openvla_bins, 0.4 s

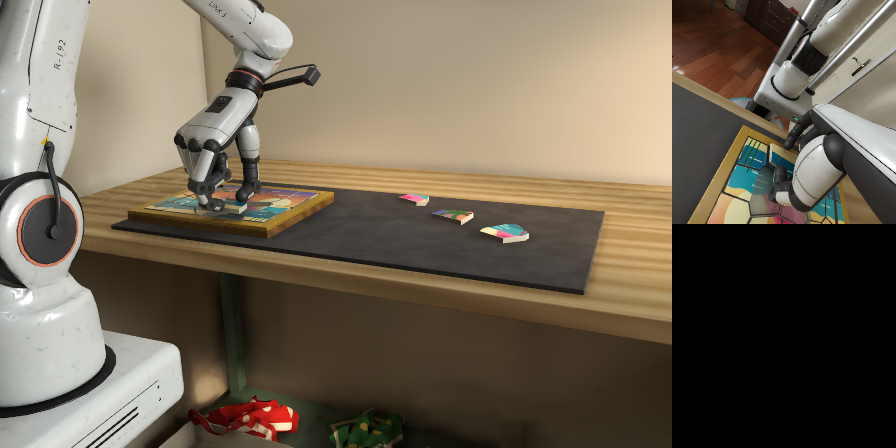R -174 -26 1027, 3 96 29, -56 26 -79, 20, tips 24 38 154, 25 94 156, 9 64 89, -15 60 80, -31 60 72. Camera 309, -3 -96 -29

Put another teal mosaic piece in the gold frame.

128 130 129 127 128 128 8 128 128 128 128 128 128 128 128 128 128 128 128 128 128 128
